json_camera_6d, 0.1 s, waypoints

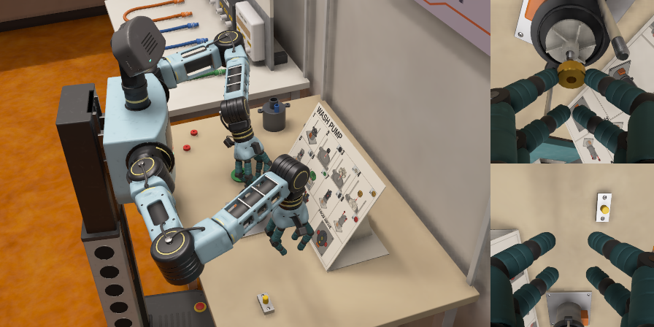R 107 193 1472, 4 78 63, -95 22 -21, 27, tips 19 -22 131, 19 21 131, -19 21 131, -19 -21 131. L 35 46 1744, 28 88 39, 69 -47 55, 19, tips 19 17 131, 19 -19 131, -19 -9 128, -19 8 128. Base. Camera 1277, -4 -78 -62
{"right": {"position": [0.107, 0.193, 1.472], "rotation": [0.303, 0.587, -0.750, -0.952, 0.220, -0.213], "gripper": 0.027, "thumb": [0.019, -0.022, 0.131], "index": [0.019, 0.021, 0.131], "middle": [-0.019, 0.021, 0.131], "ring": [-0.019, -0.021, 0.131]}, "left": {"position": [0.035, 0.046, 1.744], "rotation": [-0.662, -0.117, 0.740, 0.694, -0.469, 0.546], "gripper": 0.019, "thumb": [0.019, 0.017, 0.131], "index": [0.019, -0.019, 0.131], "middle": [-0.019, -0.009, 0.128], "ring": [-0.019, 0.008, 0.128]}, "base": [0.000, 0.000, 0.000]}

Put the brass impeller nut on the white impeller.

{"right": {"position": [0.107, 0.192, 1.472], "rotation": [0.303, 0.587, -0.751, -0.952, 0.220, -0.213], "gripper": 0.027, "thumb": [0.019, -0.022, 0.131], "index": [0.019, 0.022, 0.131], "middle": [-0.019, 0.020, 0.131], "ring": [-0.019, -0.021, 0.131]}, "left": {"position": [0.034, 0.056, 1.752], "rotation": [-0.662, -0.117, 0.740, 0.694, -0.469, 0.547], "gripper": 0.005, "thumb": [0.019, 0.010, 0.129], "index": [0.019, -0.007, 0.127], "middle": [-0.019, -0.009, 0.128], "ring": [-0.019, 0.009, 0.128]}, "base": [0.000, 0.000, 0.000]}
